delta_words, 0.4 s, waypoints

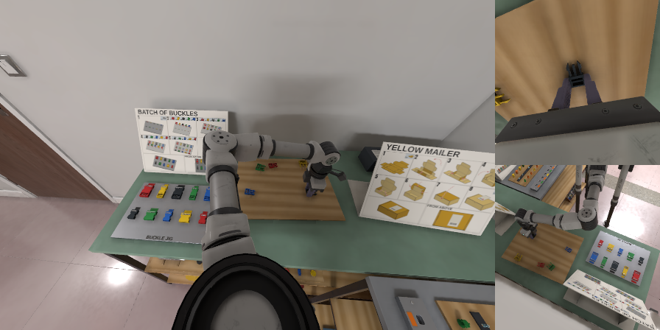R 268 603 413, -1 100 0, -9 0 -100, 25. Base. Camera 626, 0 73 69, 100 0 0

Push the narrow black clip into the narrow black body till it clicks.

R left 10 up 26 near 2 ccw 2 close 25
